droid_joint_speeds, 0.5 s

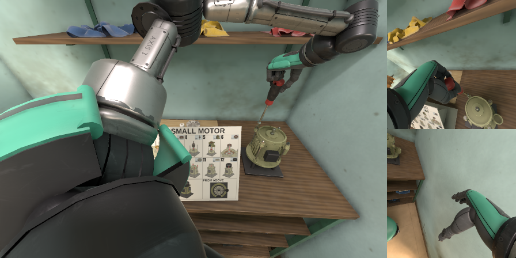R joints 112 104 -57 126 -72 100 -161, 259 -376 481, 0 0 -100, 99 14 0, 96, tips 15 -12 123, 21 106 124, 4 106 125, -13 107 122, -28 104 102. L joints 132 36 -127 91 79 -101 132, 541 300 394, 26 14 -95, -4 -99 -15, 14, tips 12 -26 124, 15 -66 125, 7 -45 63, -10 -43 56, -22 -42 51. Torso joints 410. Base. Head 57 39. Camera 51 72 580, 42 65 -63, 84 -55 -1

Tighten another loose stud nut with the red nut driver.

[0.00, -0.01, 0.00, 0.00, -0.01, 0.00, 0.00, 0.00, 0.000, 0.000, 0.000, 0.000, 0.000, 0.000, 0.000, 0.000, 0.000, 0.000, 0.000, 0.000, 0.000, 0.000, 0.000, 0.06, 0.24, -0.01, 0.27, -0.21, 0.29, -0.45, 1.00, 0.000, 0.000, 0.000, 0.000, 0.000, 0.000, 0.000, 0.000, 0.000, 0.000, 0.000, 0.000, 0.000, 0.000, 0.000, 0.000, 0.000, 0.000, 0.000, 0.00, 0.00]
